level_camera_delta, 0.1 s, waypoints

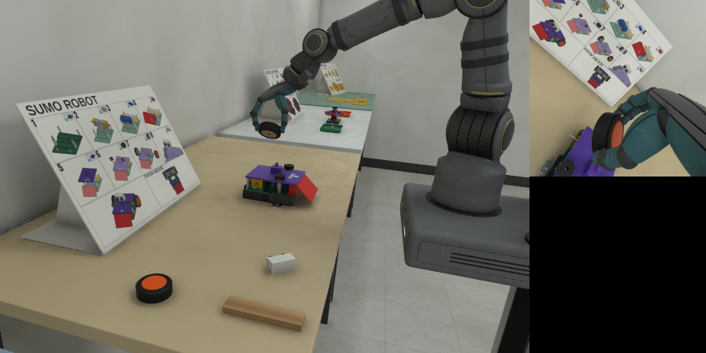R 21 182 913, 1 100 -3, -93 2 35, 49, tips 13 8 104, 17 69 105, 3 70 105. Base. Camera 378, 2 32 95, 100 -5 0

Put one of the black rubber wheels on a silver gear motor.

R497502550477498509486t501523496i500486498m500491498
